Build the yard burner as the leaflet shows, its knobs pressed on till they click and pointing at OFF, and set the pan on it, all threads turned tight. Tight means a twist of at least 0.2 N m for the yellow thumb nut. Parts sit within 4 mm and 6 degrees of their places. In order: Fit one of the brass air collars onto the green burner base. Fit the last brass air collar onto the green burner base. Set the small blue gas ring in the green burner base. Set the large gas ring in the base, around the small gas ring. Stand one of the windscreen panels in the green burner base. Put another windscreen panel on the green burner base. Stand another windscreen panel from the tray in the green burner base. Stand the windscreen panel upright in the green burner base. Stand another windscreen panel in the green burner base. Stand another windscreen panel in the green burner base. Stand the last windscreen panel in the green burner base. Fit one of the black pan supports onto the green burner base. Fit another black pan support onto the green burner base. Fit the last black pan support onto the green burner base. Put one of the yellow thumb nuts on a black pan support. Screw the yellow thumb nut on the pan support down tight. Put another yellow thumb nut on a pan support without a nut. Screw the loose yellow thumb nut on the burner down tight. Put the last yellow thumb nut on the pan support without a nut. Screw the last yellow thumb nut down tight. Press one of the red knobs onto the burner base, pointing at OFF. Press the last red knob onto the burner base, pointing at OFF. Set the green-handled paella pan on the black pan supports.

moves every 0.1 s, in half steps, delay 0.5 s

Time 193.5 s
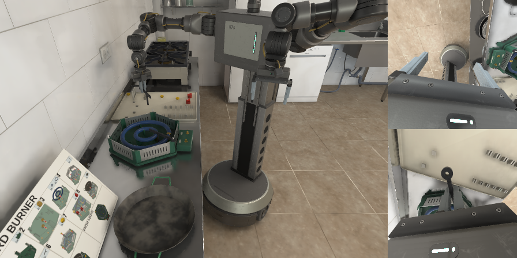C532 R422650589500600500588500547008e430560647 L571602462500600500406500535110e630518453

R519528449498516499500
R513528470
R507524485
R503518492499500502500
R501512498
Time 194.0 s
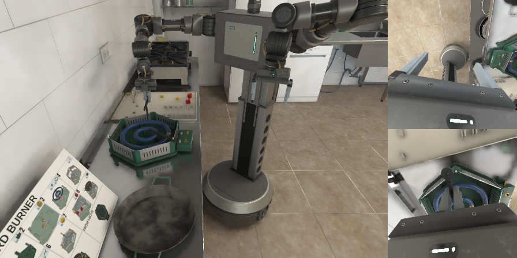C532 R433652560500600501600500498008e428559617 L571602462500600500406500535110e630518453

R501508498
R501504498
R500502500
hold
hold
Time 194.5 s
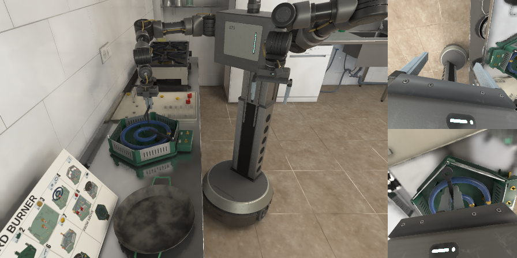C532 R435658554500600500600500493008e429564608 L571602462500600500406500535110e630518453

hold
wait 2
R502508507
R503516512
R502522517497500500500
R502520514
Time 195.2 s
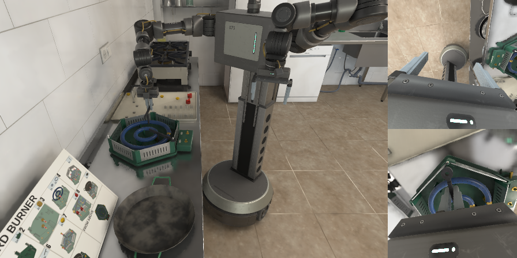C532 R435660553500600500600500493008e429565608 L571602462500600500406500535110e630518453

R501518511
R502514504
R500508503
hold
hold
hold
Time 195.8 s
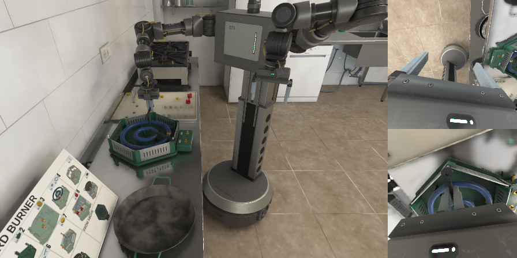C532 R436663556500600499600500493008e429567610 L571602462500600500406500535110e630518453

hold
R500502500
R501508498
R501510498
R500510500
R500510500
